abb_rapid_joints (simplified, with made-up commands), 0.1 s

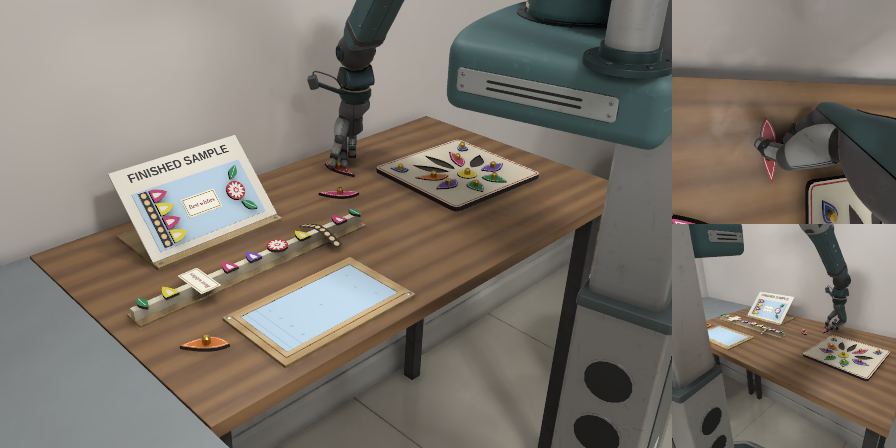R joints 28 91 50 38 29, 570 -243 13, -33 51 -80, 43 -67 -60, 0, tips 46 45 119, 20 45 119, 5 40 64. Torso joints 846. Base. Camera -256 961 671, 51 -72 -48, -82 -58 0
MoveAbsJ [28.4,91.5,50.4,38.3,28.7], v10, fine, tool0;
g_MoveTo 0.0;
Set_thumb [46.3,45.0,118.8];
Set_index [20.5,45.0,119.5];
Set_middle [5.1,39.8,64.1];
Set_torso [845.7];
Set_base [0.0,0.0,0.0];

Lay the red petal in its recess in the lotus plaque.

MoveAbsJ [28.4,91.5,50.3,38.3,28.7], v10, fine, tool0;
Set_thumb [43.2,47.0,118.8];
Set_index [20.4,45.2,119.5];
Set_middle [5.1,39.9,64.0];
